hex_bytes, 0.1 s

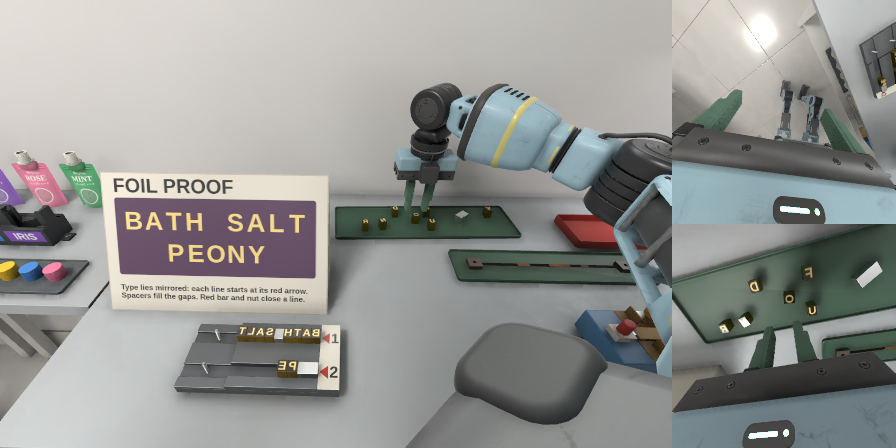R 174 379 556, -2 100 -1, 100 2 2, 26. L -317 147 -35, 0 100 -1, 76 0 65, 110. Base. Head -40 38. Camera 1253, 0 61 79, 100 0 0

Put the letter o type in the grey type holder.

85E82683A8047FF844C41800800800800800800000800800800800800
